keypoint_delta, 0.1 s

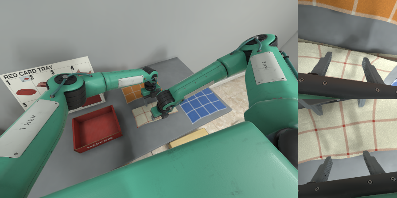R 61 623 344, -7 99 15, 91 0 42, 71. L 19 623 445, 8 98 -16, 91 0 41, 70. Base. Head -19 53. Camera 1517, 0 80 60, 100 0 0

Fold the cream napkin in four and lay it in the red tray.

R499511499501500501501500501 L501511500499500501499501501 B500500500 E499500
